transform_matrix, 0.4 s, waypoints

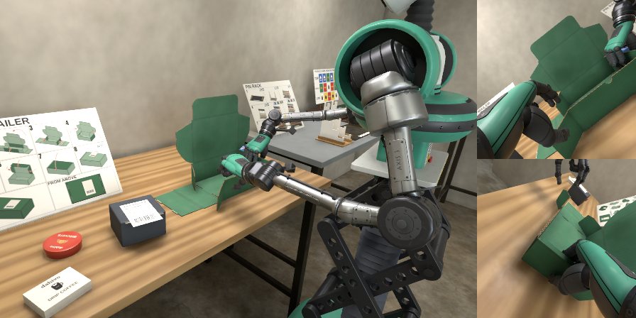R 484 -90 809, 2 6 -100, 5 100 6, 3, tips 16 39 124, 20 57 125, 3 56 125, -13 55 122, -28 55 109. L 404 188 885, 56 -21 -80, -76 26 -60, 50, tips 15 -14 124, 24 -79 125, 7 -79 125, -10 -40 66, -22 -39 59. Base. Camera -142 920 1308, 54 -76 -36, -80 -60 6
right matrix: -0.998 0.055 0.016 0.484 0.055 0.997 0.061 -0.090 -0.012 0.062 -0.998 0.809; gripper: 0.003; thumb: 0.016 0.039 0.124; index: 0.020 0.057 0.125; middle: 0.003 0.056 0.125; ring: -0.013 0.055 0.122; little: -0.028 0.055 0.109
left matrix: -0.332 -0.761 0.557 0.404 -0.943 0.257 -0.211 0.188 0.017 -0.596 -0.803 0.885; gripper: 0.050; thumb: 0.015 -0.014 0.124; index: 0.024 -0.079 0.125; middle: 0.007 -0.079 0.125; ring: -0.010 -0.040 0.066; little: -0.022 -0.039 0.059
base: 0.000 0.000 0.000

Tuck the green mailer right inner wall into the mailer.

right matrix: -0.998 0.064 0.010 0.485 0.065 0.996 0.056 -0.090 -0.007 0.057 -0.998 0.801; gripper: 0.000; thumb: 0.021 0.078 0.100; index: 0.020 0.034 0.115; middle: 0.005 0.046 0.120; ring: -0.012 0.049 0.119; little: -0.027 0.053 0.109
left matrix: -0.355 -0.794 0.494 0.441 -0.935 0.294 -0.199 0.200 0.012 -0.532 -0.846 0.855
